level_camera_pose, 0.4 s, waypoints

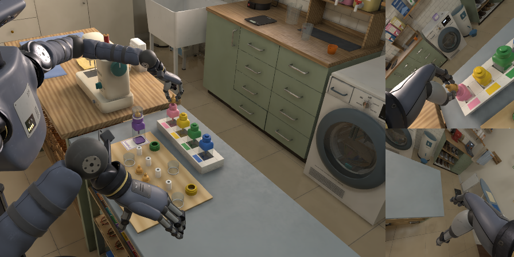R -65 608 514, 0 100 0, 100 0 6, 96, tips 15 -12 123, 21 106 124, 4 106 125, -13 107 122, -28 104 102. L -55 813 1394, 0 100 0, -92 0 -39, 15, tips 15 -32 124, 24 -62 125, 7 -62 125, -10 -43 56, -22 -42 51. Base. Camera 987, 2 57 82, 100 -4 0
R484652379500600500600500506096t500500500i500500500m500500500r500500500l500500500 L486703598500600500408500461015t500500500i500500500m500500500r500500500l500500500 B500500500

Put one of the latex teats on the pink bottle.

L486707599500600500408500461000t501491498i499504499m499506497
